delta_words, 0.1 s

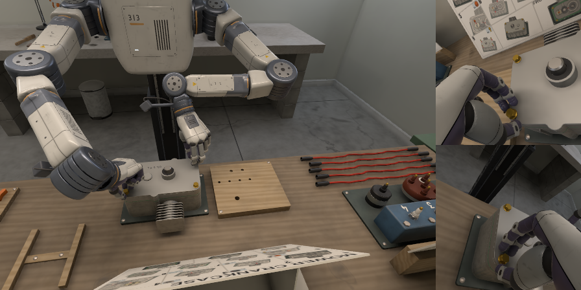R -233 489 397, 0 100 5, 10 -5 99, 17, tips 15 31 124, 24 62 125, 6 63 125, -10 40 66, -21 39 60. L -65 488 530, 3 100 -5, -56 6 82, 19, tips 15 -30 124, 24 -63 125, 6 -64 125, -10 -41 66, -21 -39 60. Base. Camera 604, 2 63 77, 100 -3 0

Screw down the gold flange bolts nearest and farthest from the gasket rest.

R down 3 near 1 tipaway 0 open 1t500500500i500499500m500500500r500500500l500500500 L down 3 tipaway 0 close 1t500499500i500500500m500501500r500500499l500500499 B500500500
